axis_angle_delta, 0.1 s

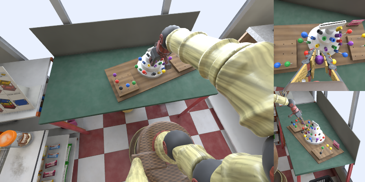R 500 24 211, 44 2 -90, 26 -96 11, 21. Camera 36 184 721, 47 -5 -88, -11 -99 0

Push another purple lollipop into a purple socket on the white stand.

position: 0.2 -2.9 -1.6; rotation: -0.12 -0.98 -0.14 3.5; gripper: 1.2
